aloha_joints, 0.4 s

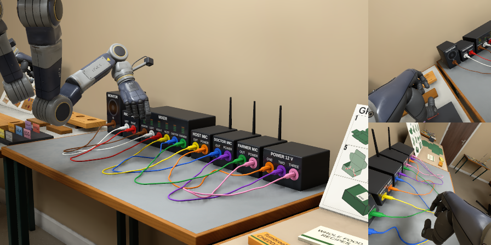R joints -42 19 27 97 -48 -115 105, 425 -209 142, 21 0 -98, -26 -97 -5, 12, tips 18 28 106, 18 66 107, 6 44 74, -10 40 66, -21 39 60. L joints 18 25 56 108 29 -116 -56, 358 422 210, 14 -20 -97, -99 3 -15, 12, tips 17 -27 106, 17 -66 108, 6 -43 74, -10 -40 66, -22 -39 59. Torso joints 681. Base. Camera -628 -1669 504, 63 75 -20, 77 -64 0
[0.313, 0.441, 0.976, 1.882, 0.505, -2.016, -0.979, 0.13, 0.017, -0.027, 0.106, 0.017, -0.066, 0.108, 0.006, -0.043, 0.074, -0.010, -0.040, 0.066, -0.022, -0.039, 0.059, -0.733, 0.329, 0.477, 1.688, -0.846, -2.010, 1.827, 0.13, 0.018, 0.028, 0.106, 0.018, 0.066, 0.107, 0.006, 0.044, 0.074, -0.010, 0.040, 0.066, -0.021, 0.039, 0.060, 0.681, 0.000, 0.000, 0.000]

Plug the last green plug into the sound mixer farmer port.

[0.313, 0.442, 0.975, 1.882, 0.504, -2.016, -0.978, 0.13, 0.017, -0.027, 0.106, 0.017, -0.067, 0.108, 0.006, -0.043, 0.074, -0.010, -0.040, 0.066, -0.021, -0.039, 0.059, -1.073, 0.342, 0.810, 1.788, -1.023, -2.011, 1.749, 0.13, 0.018, 0.028, 0.106, 0.017, 0.066, 0.107, 0.006, 0.044, 0.074, -0.010, 0.040, 0.066, -0.021, 0.039, 0.060, 0.681, 0.000, 0.000, 0.000]
